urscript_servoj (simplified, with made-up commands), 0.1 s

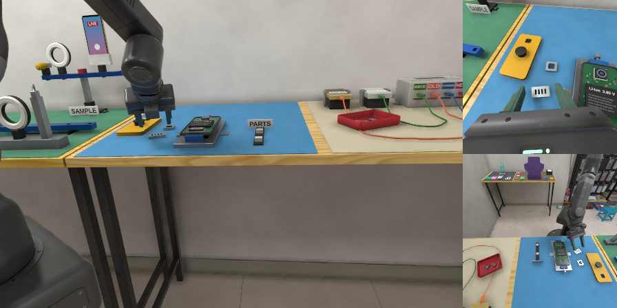R joints -8 29 104 71 31 78, 510 151 912, 43 56 -71, 79 -62 0, 61. Torso joints 417. Camera 23 -518 1100, 72 61 -35, 63 -78 -6
servoj([-0.1376, 0.5069, 1.8147, 1.2339, 0.5475, 1.3599])
rq_move(114)
set_torso([0.417])

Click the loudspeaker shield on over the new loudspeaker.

servoj([-0.1415, 0.5326, 1.8090, 1.2662, 0.5386, 1.3252])
